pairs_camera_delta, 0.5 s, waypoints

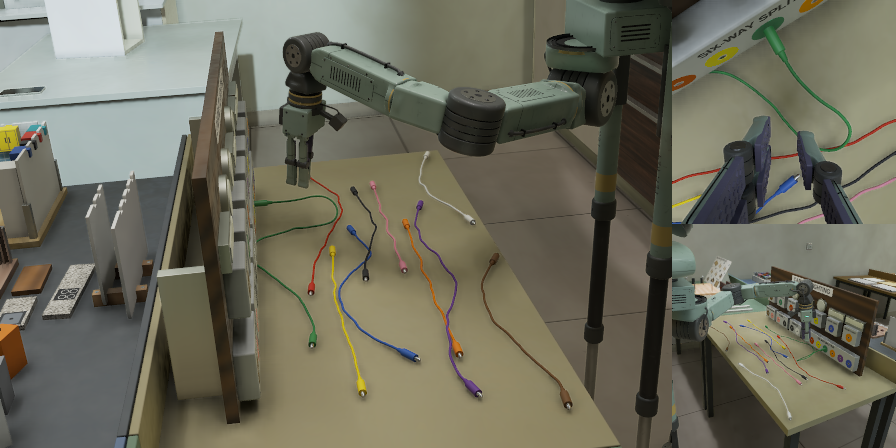R -68 -98 1715, -6 89 46, 42 -40 82, 22. Base. Camera 723, -7 -91 -41

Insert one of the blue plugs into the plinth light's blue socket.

position x=+79 y=+24 z=-32 rotation rx=+1.5 ry=+32.6 rz=+13.6 | base forward=+0 left=+0 turn_left=+0.0
